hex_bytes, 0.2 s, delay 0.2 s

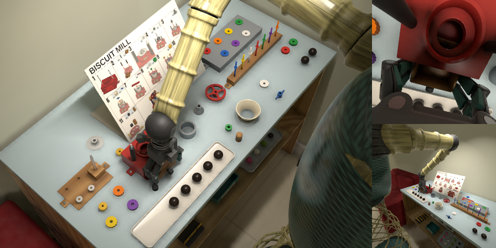R -71 1234 680, -1 100 1, 65 0 76, 96. Base. Camera 2062, 0 83 56, 100 0 0

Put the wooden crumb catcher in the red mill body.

6DA8087D18059287E6238800800800
